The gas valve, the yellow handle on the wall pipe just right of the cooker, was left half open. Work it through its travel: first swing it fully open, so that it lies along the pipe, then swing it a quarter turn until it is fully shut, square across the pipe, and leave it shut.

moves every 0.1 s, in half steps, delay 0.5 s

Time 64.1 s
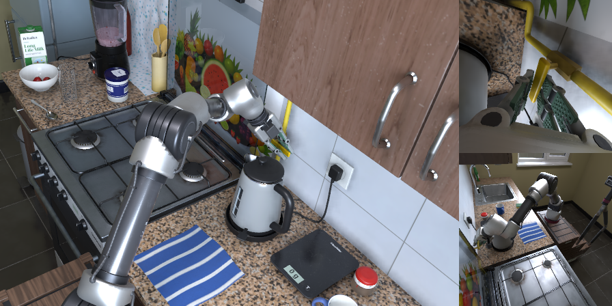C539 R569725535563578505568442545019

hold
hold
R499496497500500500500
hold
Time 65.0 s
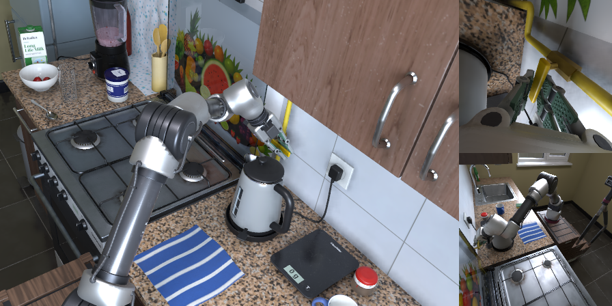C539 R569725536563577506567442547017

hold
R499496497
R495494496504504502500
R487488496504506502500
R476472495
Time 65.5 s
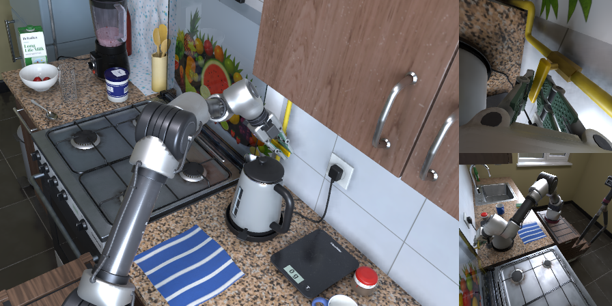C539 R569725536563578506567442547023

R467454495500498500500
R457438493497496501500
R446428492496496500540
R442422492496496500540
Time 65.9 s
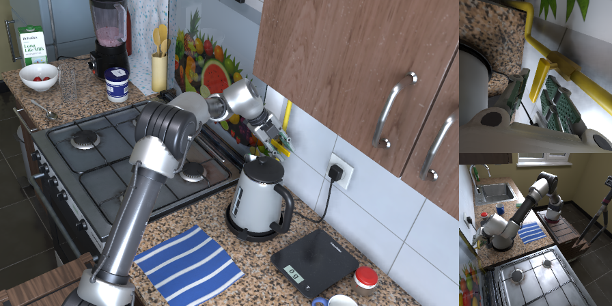C539 R569725535562578505568442544033

R440420491497496501540
R441420489497498501540
R441422489497498501540
R449430491498498499538
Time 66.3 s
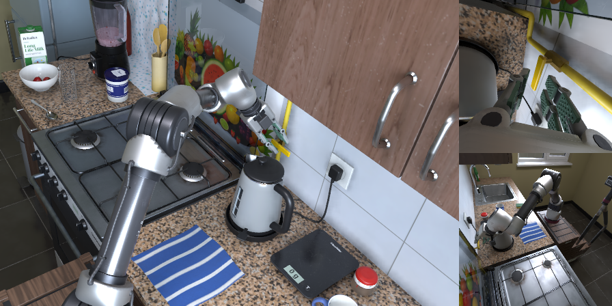C539 R561715534562578506568443546033

R457442493498498499500
R471462495
R487482496
R497496496
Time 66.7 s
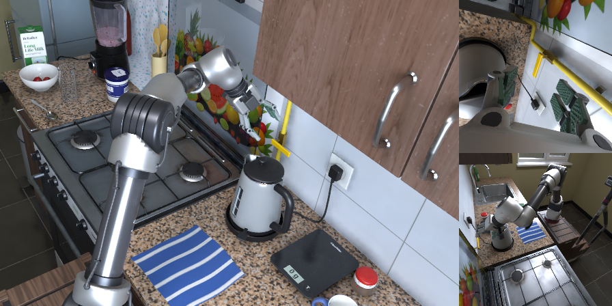C539 R549699533562578506567444548073

hold
hold
hold
hold
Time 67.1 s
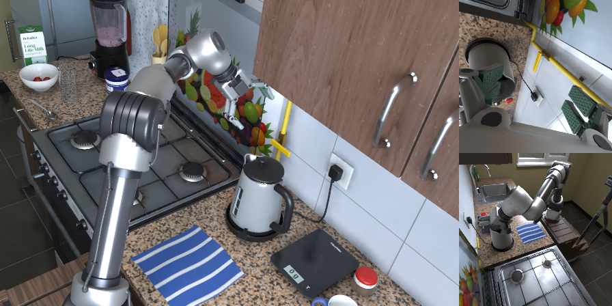C539 R541689532562578506566444550112

hold
hold
hold
hold
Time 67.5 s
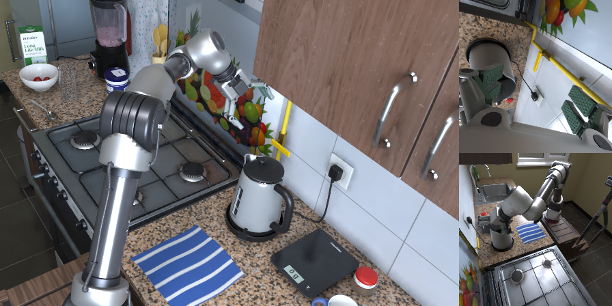C539 R541689532562578505566444550112

hold
hold
hold
hold
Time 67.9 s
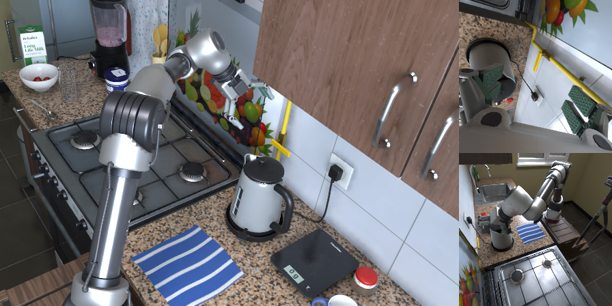C539 R541689532562578505566444550112

done
